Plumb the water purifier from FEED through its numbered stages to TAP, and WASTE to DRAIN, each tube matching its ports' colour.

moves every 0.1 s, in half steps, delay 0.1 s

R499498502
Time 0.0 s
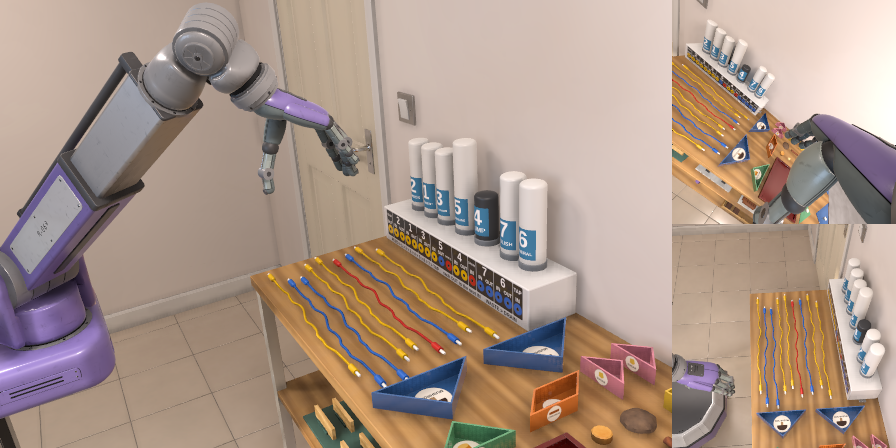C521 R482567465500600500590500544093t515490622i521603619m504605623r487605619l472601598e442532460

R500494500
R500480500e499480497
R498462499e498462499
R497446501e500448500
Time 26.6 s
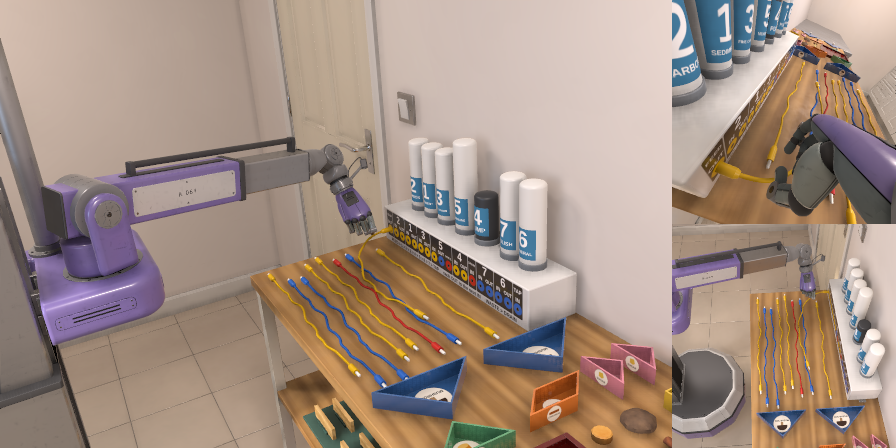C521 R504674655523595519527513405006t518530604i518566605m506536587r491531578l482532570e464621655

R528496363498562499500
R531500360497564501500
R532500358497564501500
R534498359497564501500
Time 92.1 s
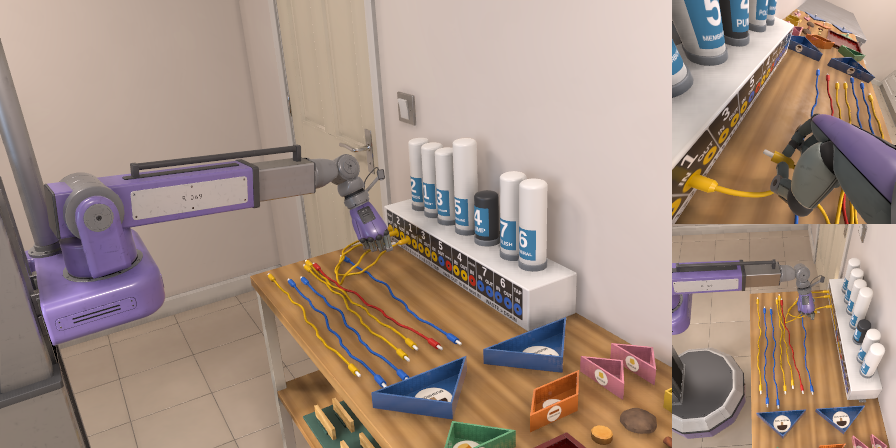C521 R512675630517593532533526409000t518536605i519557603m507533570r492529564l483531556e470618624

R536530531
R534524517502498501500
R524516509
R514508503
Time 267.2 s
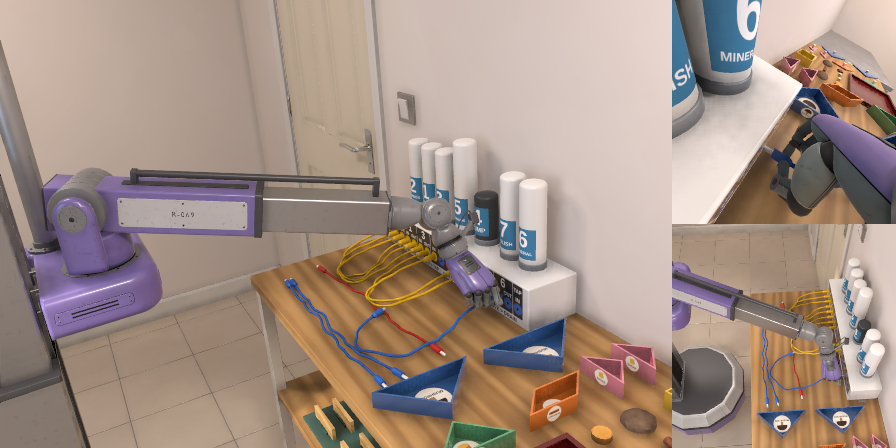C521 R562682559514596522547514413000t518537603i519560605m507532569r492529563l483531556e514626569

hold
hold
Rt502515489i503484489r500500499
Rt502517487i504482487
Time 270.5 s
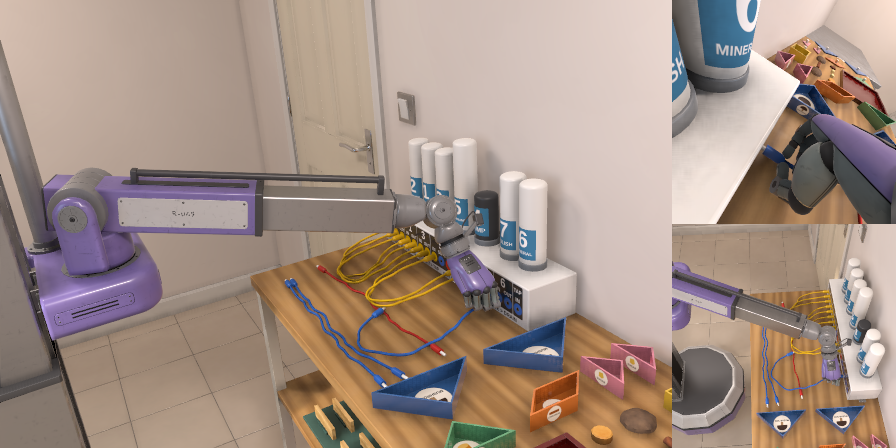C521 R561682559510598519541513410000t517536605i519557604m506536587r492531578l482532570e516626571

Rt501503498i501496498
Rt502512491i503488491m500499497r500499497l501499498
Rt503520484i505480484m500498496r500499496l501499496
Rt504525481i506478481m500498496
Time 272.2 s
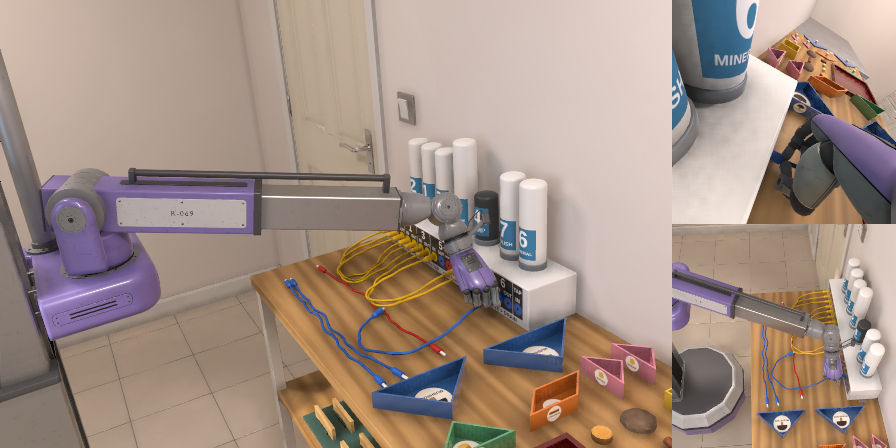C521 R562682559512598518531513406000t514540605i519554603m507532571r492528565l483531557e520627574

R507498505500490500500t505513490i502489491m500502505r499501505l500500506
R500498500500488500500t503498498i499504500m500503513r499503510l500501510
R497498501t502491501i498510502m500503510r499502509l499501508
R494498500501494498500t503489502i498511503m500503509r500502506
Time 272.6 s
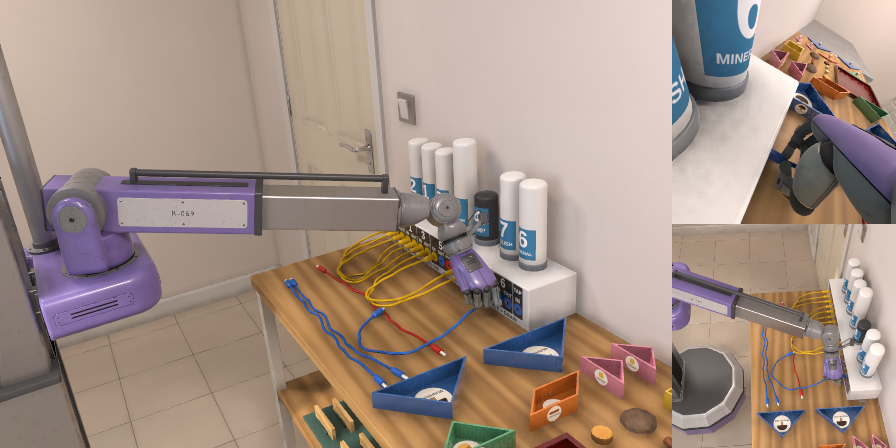C521 R562682560512598519536513408000t515539604i520556602m507534579r491530573l483531563e518626573

R485496494503496493500i498510502m500501503r500501503l499500502
R475492488504494489500t501497499i499504501m500501503r500501502l500501505
R468488484505494487500i500499500m499500502
R473488488504496489500t500501498
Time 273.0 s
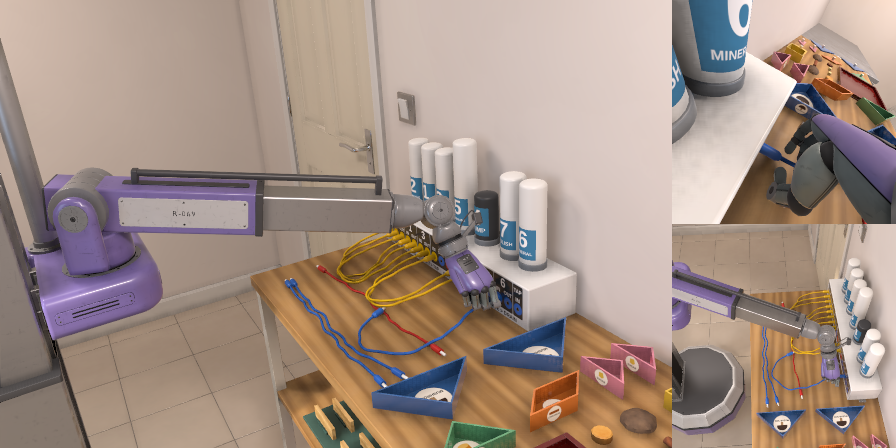C521 R560682559515597520539513409007t518529606i518567605m507536584r491531577l482532567e514626571

R484492492503498493500m500500502
Rt500501500l500500501
hold
hold
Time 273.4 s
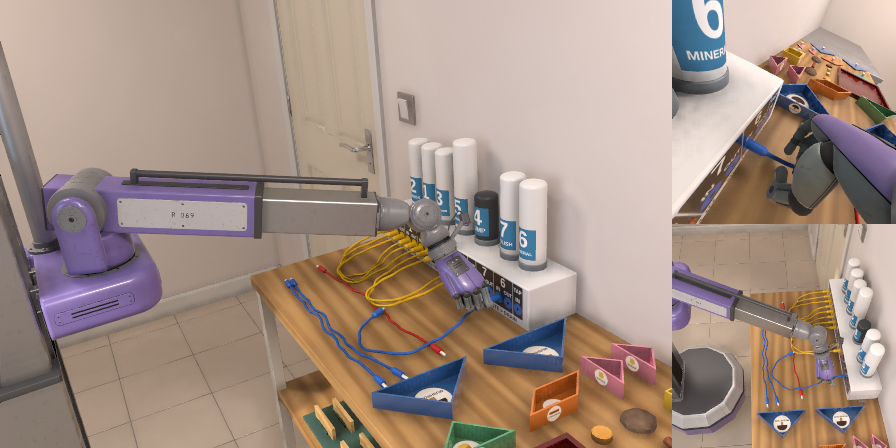C521 R557681557520595523541513410005t518531604i518565605m507536587r491532578l482532570e507626568

R493490497t500499500i500501500
R483480494
R468470488500498500500
R456466487500496500500
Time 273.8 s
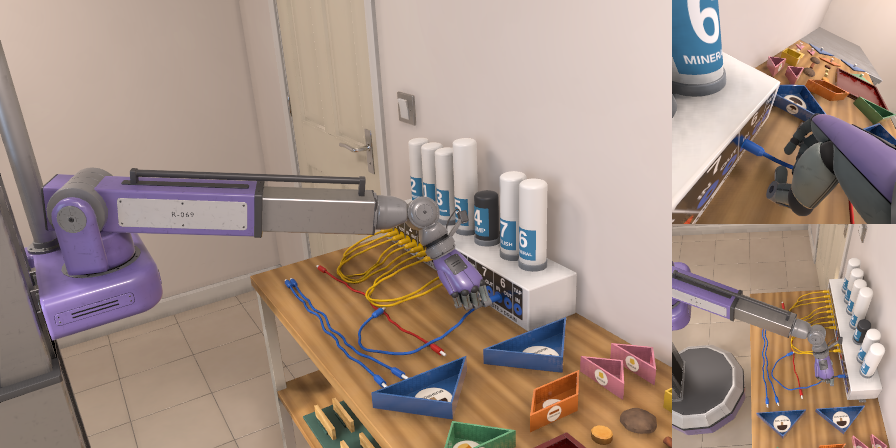C521 R555678556520595523541513410006t518530604i518566605m507536587r491532578l482532570e506624568

R453472489500492500500
R460482491500492500500
R476492495
hold
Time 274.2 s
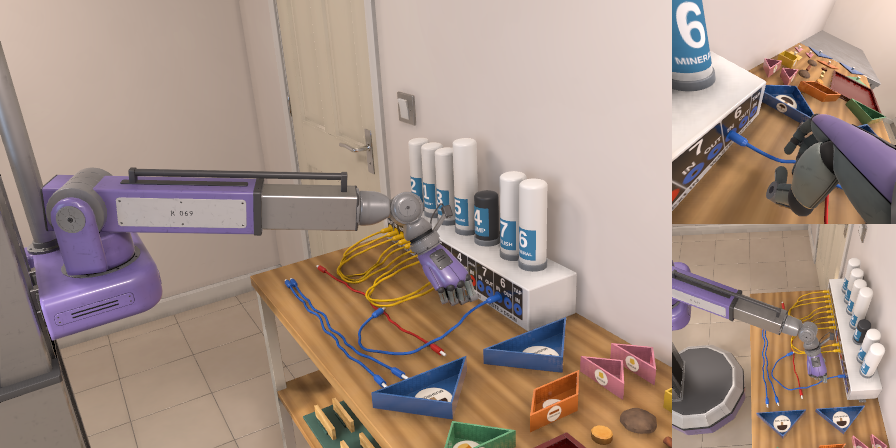C521 R547674554519595523545513412006t518530604i518566605m507536587r491532578l482532570e497620565

R498498499
hold
hold
B498504500
B493515500
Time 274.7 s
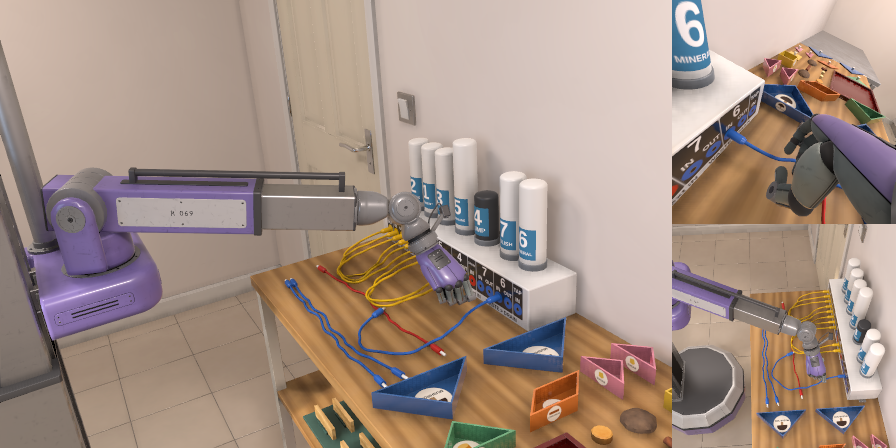C521 R546674555518595523545513412006t518530604i518566605m507536587r491532578l482532570e496620565

B486529500
B482539500
B481540500
B484533500
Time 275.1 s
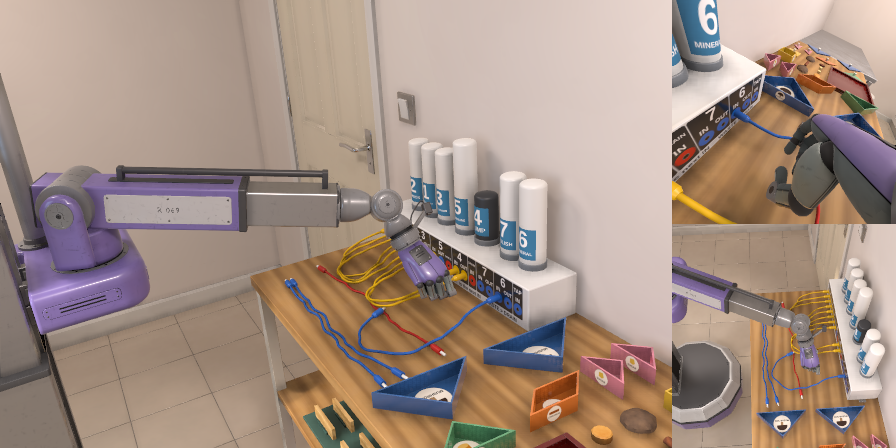C521 R534674565519595523545513412006t518530604i518566605m507536587r491532578l482532570e484620575

B490519500
hold
hold
hold
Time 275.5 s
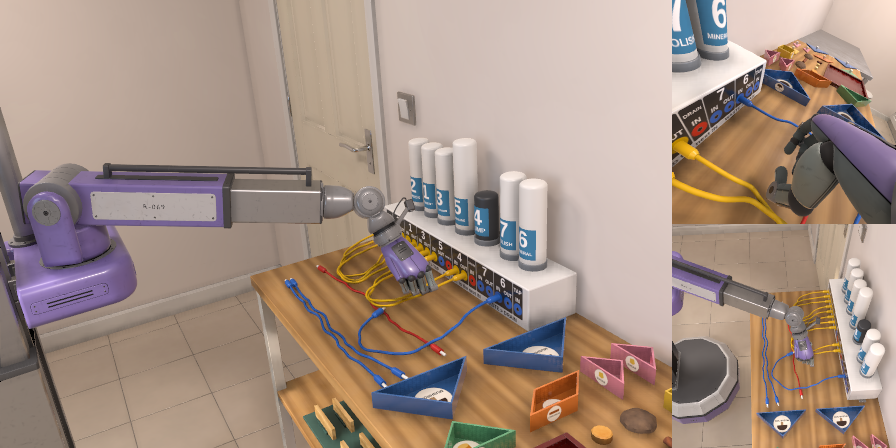C521 R530674567518595523545513412006t518530604i518566605m507536587r491532578l482532570e480620578

hold
hold
hold
hold
R487498500500496500500
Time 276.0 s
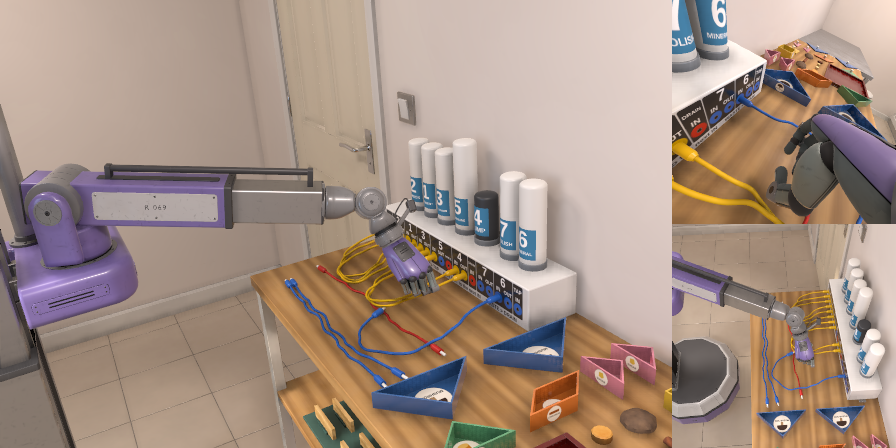C521 R530674567518595523545513412006t518530604i518566605m507536587r491532578l482532570e480620578

R471498498500492500500
R446498497499484497500
R425500495499476497500
R401508495499470497500
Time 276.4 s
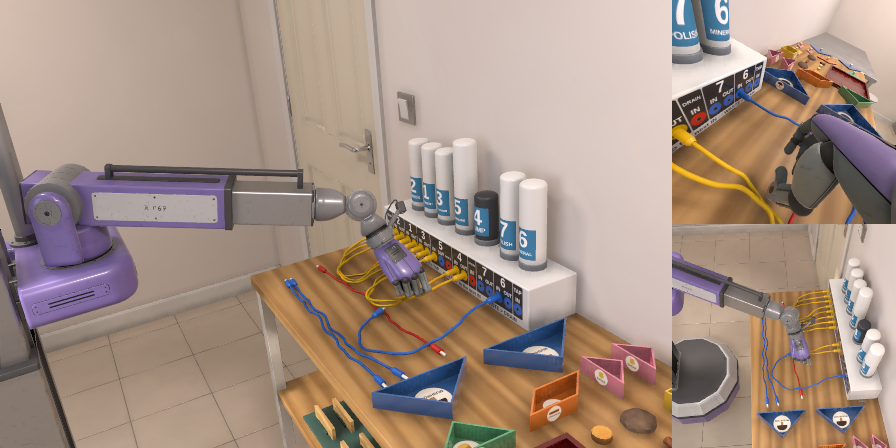C521 R521674567517595524554512416006t518530604i518566605m507536587r491532578l482532570e470620576

R391516495498468499500
R397524495498470499500
R416526496500474500500
R442524495500482500500
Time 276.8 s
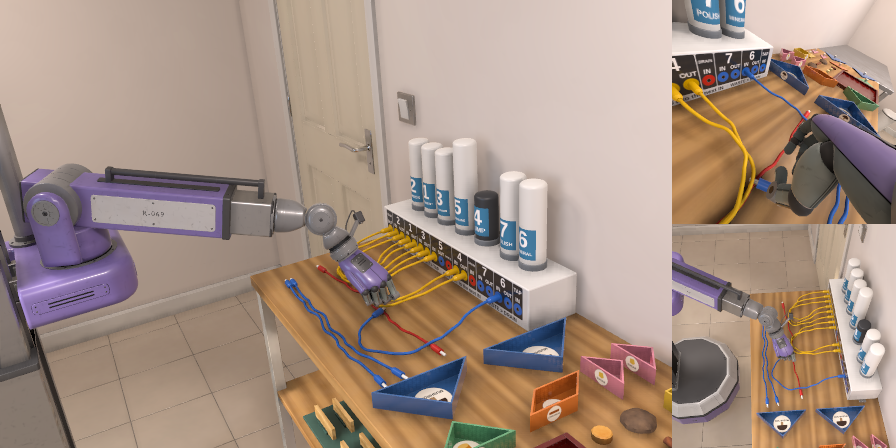C521 R502678566513596526569510428006t518530604i518566605m507536587r491532578l482532570e449623571

R463518497500490500500
R482510497500496500500
hold
hold
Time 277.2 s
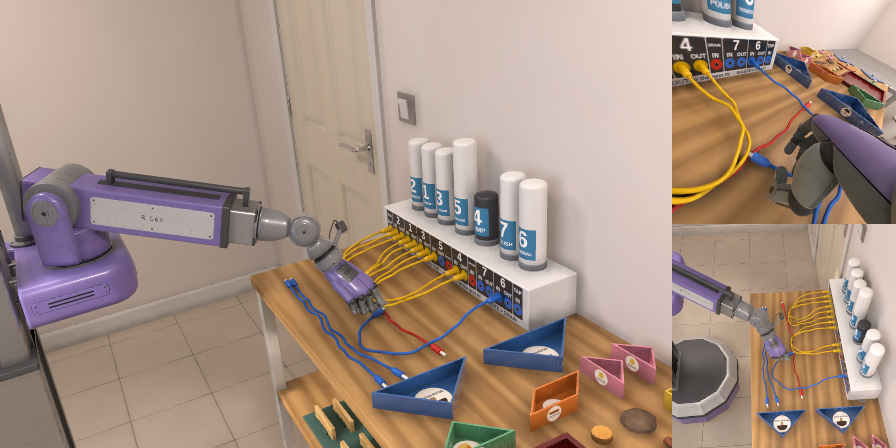C521 R498681566512596527572510432006t518530604i518566605m507536587r491532578l482532570e444625570

hold
R503504503
R507510509500498500500
R515520516
R520526520
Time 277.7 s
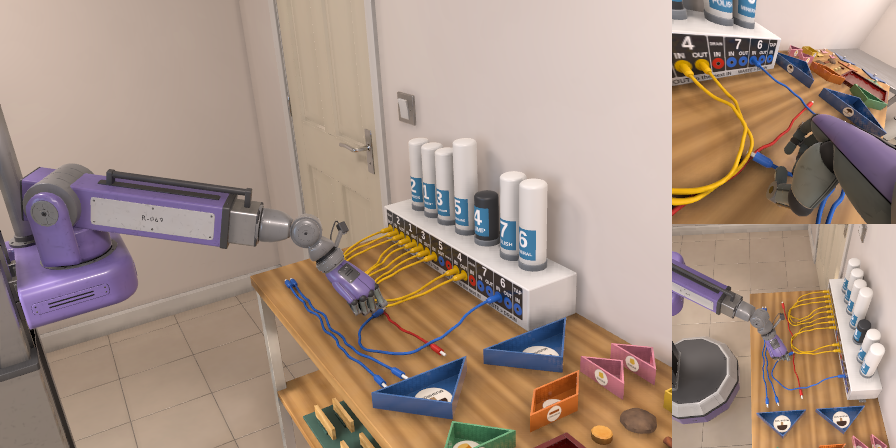C521 R499682568512596527573510432006t518530604i518566605m507536587r491532578l482532570e446626571

R518528520
R512528513
R504524506
R502522501
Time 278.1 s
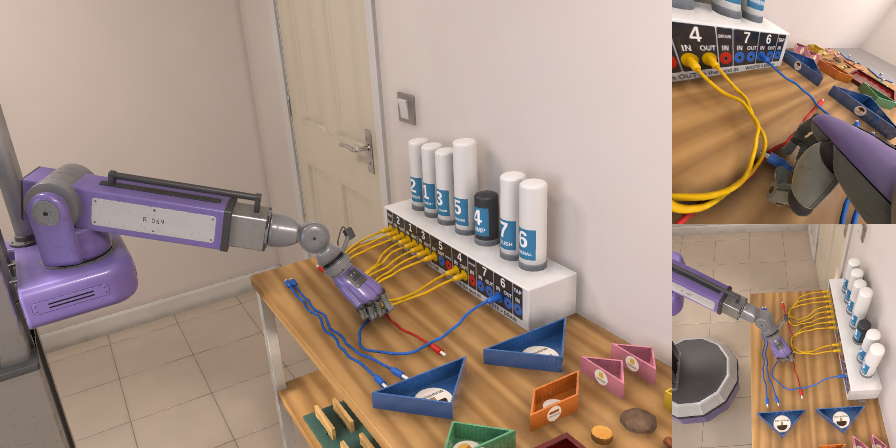C521 R502687570511596527573510432006t518530604i518566605m507536587r491532578l482532570e449630573

R500516500
R500510500
R498504499
hold
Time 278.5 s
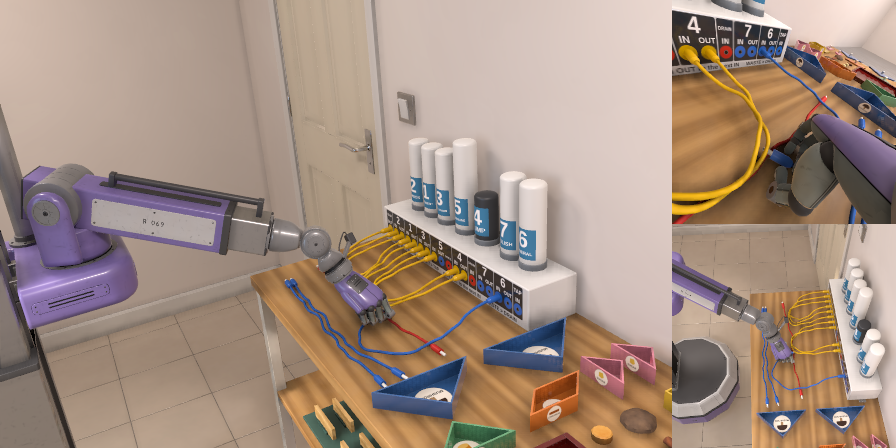C521 R502690570512596527573510432006t518530604i518565604m507536587r491532578l482532570e449633573

hold
Rt500503500i500497500
Rt500505500i500496500
Ri500496500
Ri501496500
Rt500502500i501496500
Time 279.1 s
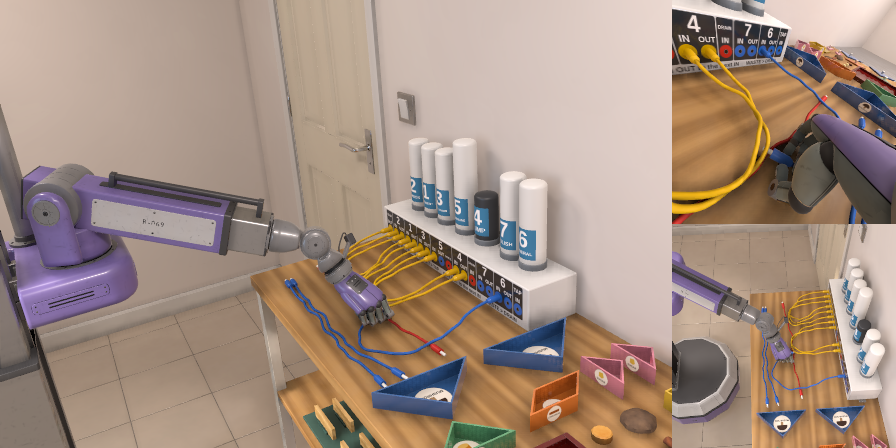C521 R502691570512596527573510432000t518534604i518561604m507536587r491532578l482532570e449633573

Rt500502498i501496498m500500499
Rt502513491i503487491m500499497r500499496l501499498
Rt503523484i505479483m500498496l501499496
Rt502520488i504482487m500498496r500499496l502499496
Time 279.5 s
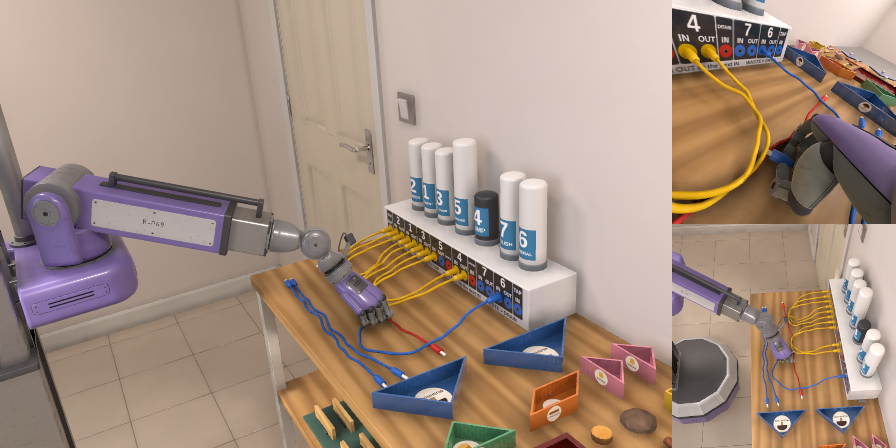C521 R502691570512596527573510432000t518535603i519558603m507535585r491531577l482532569e449633573

Rt502517490i504485490m500498496r500499496l502500496
Rt501513493i502489494m500498496r500499496l502500496
Rm500499496r500499496l501499496
Rm500499496r500499496l501499496
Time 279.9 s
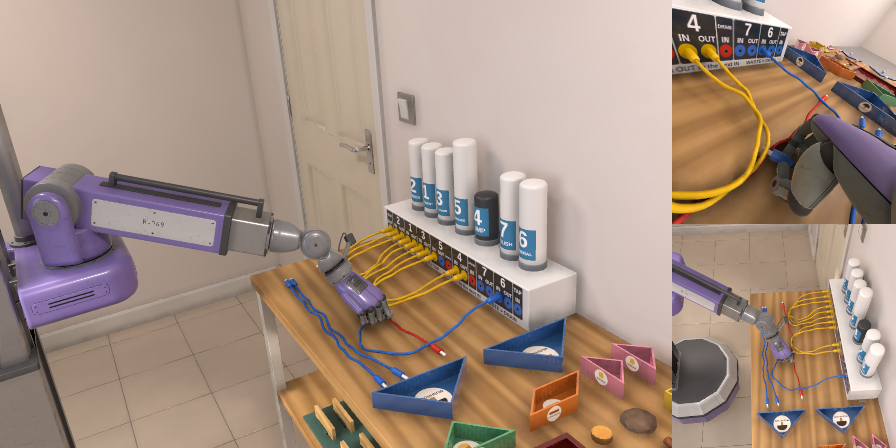C521 R502691570512596527573510432000t518536604i520558604m507533580r492530573l484531563e449633573

Rm500499496r500499496l500499496
Rt502512492m500499496r500499496
R500496500i500488492m500499496r500499496l500500498
R500490500m500499496r500500496l500501498
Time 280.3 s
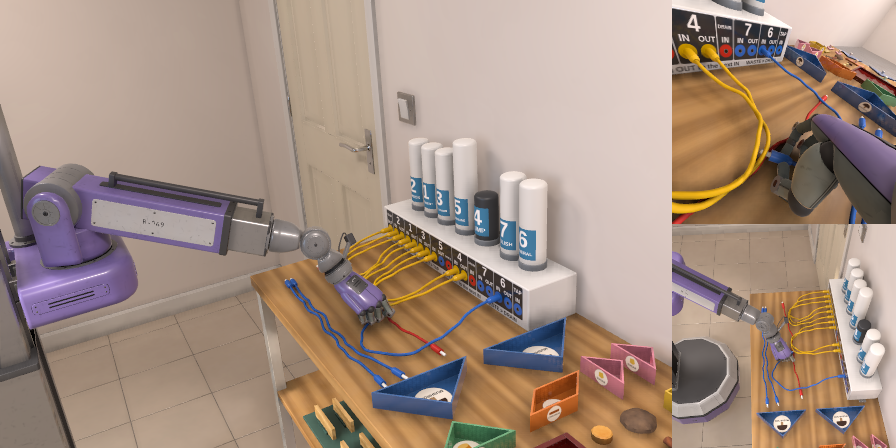C521 R502691570512596527573510432000t517536604i522558604m507532576r492529569l483530559e449633573

R500478500
R500466500t502512492m500500497r500500496
R504452506500502500500
R509442516501506503500
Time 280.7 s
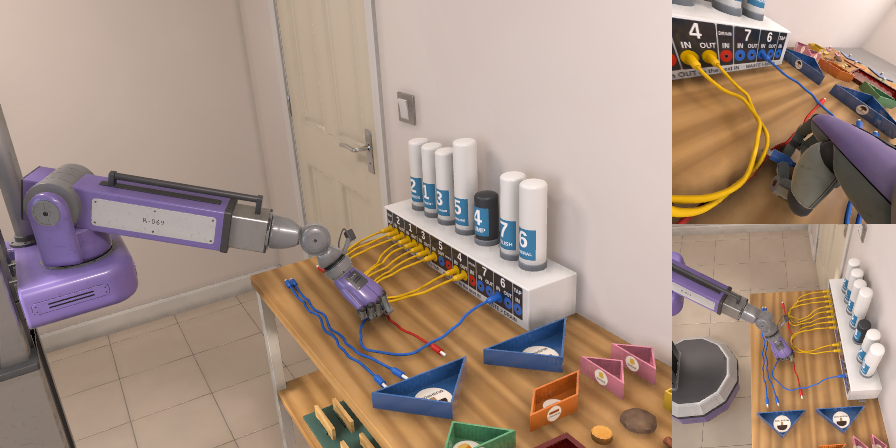C521 R502687571512596527573510432000t518536604i519558604m507531572r492529566l483531557e449630573

R524438539503514503500m500501499
R539442562505522504500
R556458590507530505500t502515491i503486491
R569474607509536505500t502518488i504482487
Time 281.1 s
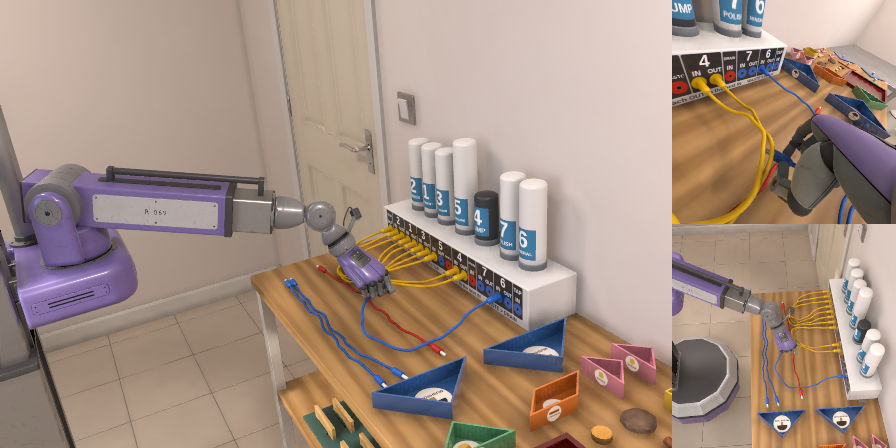C521 R507675579512595528565513425000t518536604i519558604m507532570r492528565l483531556e457620584

R573492611509536505500t503521485i505480484
R573508602507532505500t503524483i505478482
R569520584505524504500t504526480i506476479
R565528565504518501500t504527479i506476478
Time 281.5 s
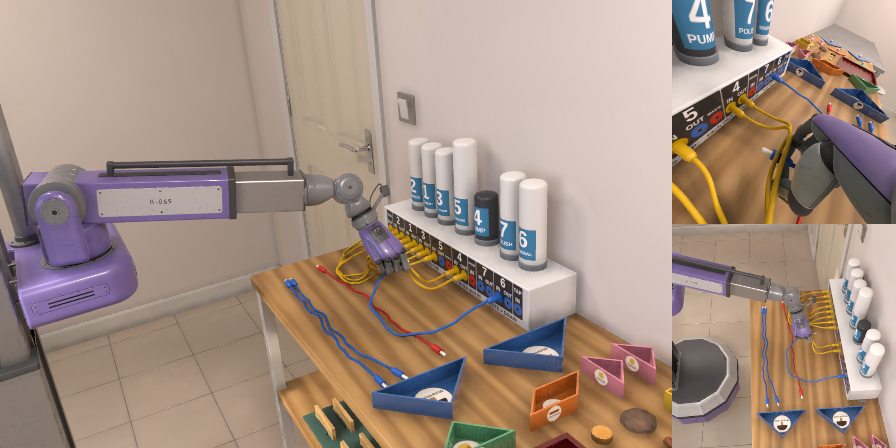C521 R519674597515594529548519414000t517536604i519558603m507532570r492528565l483531556e470619599

R555530542504510501500
R545530528t505527478
R533524515
R522518508
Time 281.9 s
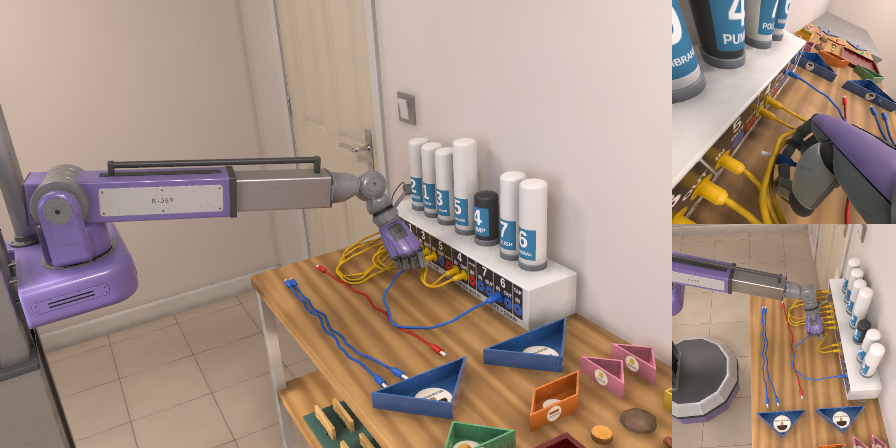C521 R531680607516594530540521411000t515536605i519557603m507532570r492528565l483531556e485624610

hold
Rt507528476
R500500500
hold
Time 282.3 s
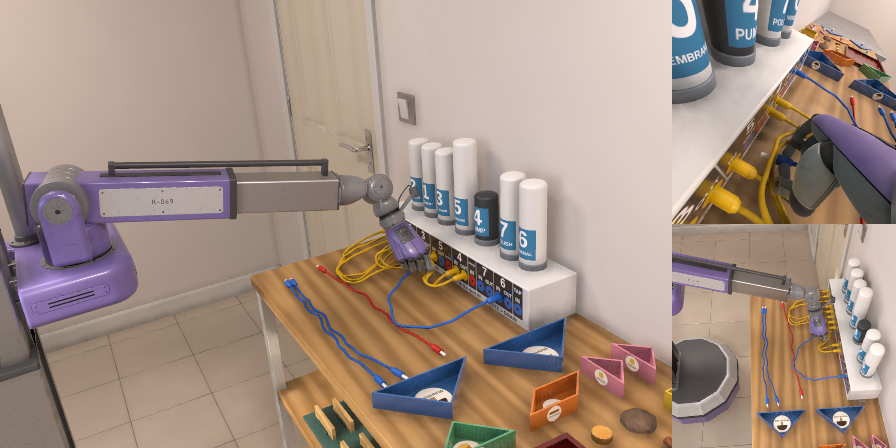C521 R533682609517594530541521411000t515537605i520557603m507532570r492528565l483531556e486625611

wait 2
R494500493
R485500490499498502500
R470500482497496501500
R458500476497494503500
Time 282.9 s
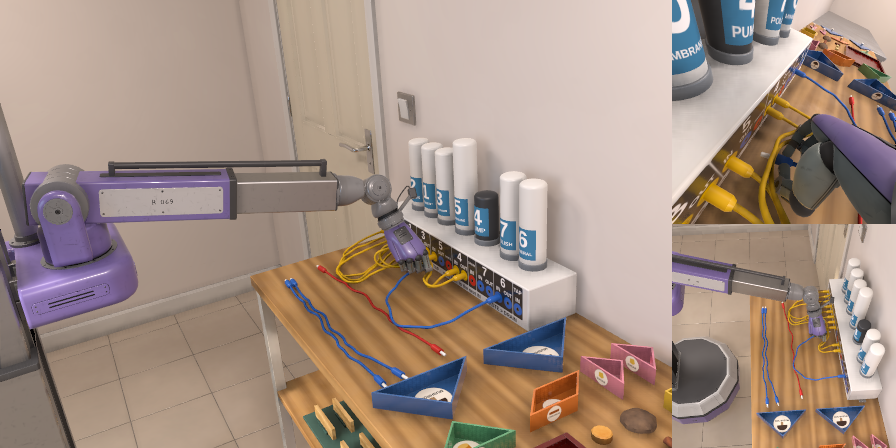C521 R531682607516594529542520411000t515537605i520557603m507532570r492528565l483531556e484625609

R442500465495490507500
R435502458492486510500
R430502454489482513500
R430502454487478517500
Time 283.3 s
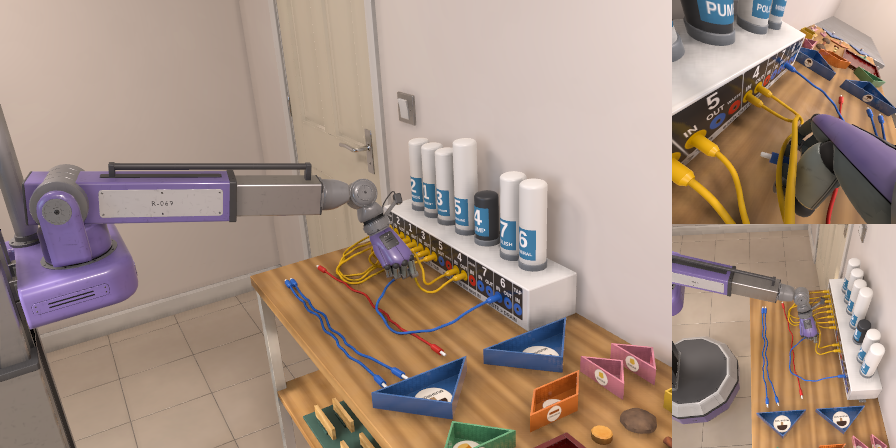C521 R519682600509596525548518414000t515537605i520557603m507532570r492528565l483531556e474625603

R428502452484476520500
R431502450482474519500
R430502452482474519500
R434502454483474517500
